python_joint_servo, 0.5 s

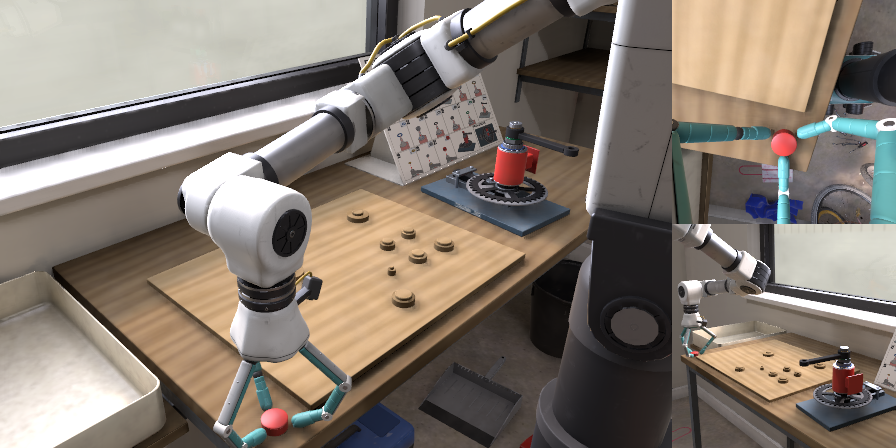R joints 55 14 -94 94 -125 81 115, 335 82 -18, 0 0 -100, -86 52 0, 39, tips 0 -26 168, 22 13 168, -23 13 167. Torso joints 499. Base. Camera 13 477 532, 46 -76 -46, -86 -52 0
arm.servo_j([0.962, 0.252, -1.636, 1.638, -2.187, 1.413, 2.000])
arm.gripper.move(0.039)
arm.move_thumb(0.000, -0.026, 0.168)
arm.move_index(0.022, 0.013, 0.168)
arm.move_middle(-0.023, 0.013, 0.167)
torso.move(0.499)
base.move(0.000, 0.000, 0.000)

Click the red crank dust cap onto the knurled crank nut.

arm.gripper.move(0.013)
arm.move_thumb(0.000, -0.020, 0.168)
arm.move_index(0.017, 0.011, 0.168)
arm.move_middle(-0.018, 0.011, 0.168)
